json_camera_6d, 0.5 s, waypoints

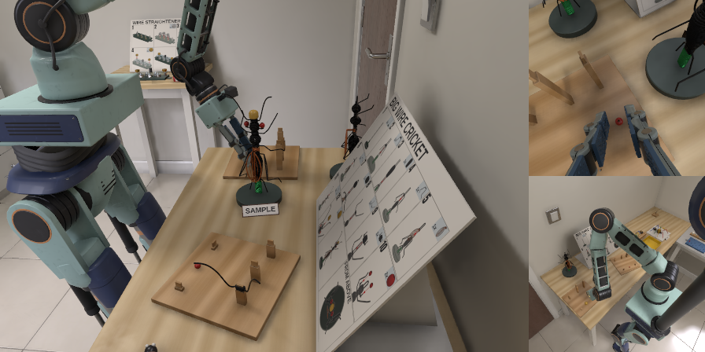R -38 -54 998, 56 80 21, -37 47 -80, 26. Base. Camera 489, -5 -87 -49
{"arm": {"position": [-0.038, -0.054, 0.998], "rotation": [0.742, -0.371, -0.559, -0.370, 0.469, -0.802], "gripper": 0.026}, "base": [0.000, 0.000, 0.000]}

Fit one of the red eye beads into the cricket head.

{"arm": {"position": [-0.032, -0.041, 1.002], "rotation": [0.741, -0.373, -0.558, -0.368, 0.470, -0.802], "gripper": 0.026}, "base": [0.000, 0.000, 0.000]}
